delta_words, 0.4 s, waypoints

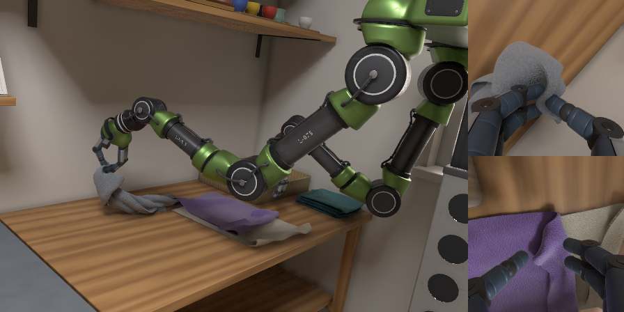R 180 430 1360, 4 100 -3, 72 -5 -69, 39, tips 0 -28 146, 12 28 147, -12 28 147. L -331 371 1209, -25 94 23, -95 -29 15, 0, tips 0 8 142, 12 -9 144, -12 -8 145. Base. Camera 533, 3 23 97, 99 -13 0

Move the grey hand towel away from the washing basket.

R right 0 close 1t500500500i500500500m500499500 L right 3 down 56 near 52 tipnear 4 ccw 6 tipright 7t500482491i500513494m500515493 B500500500
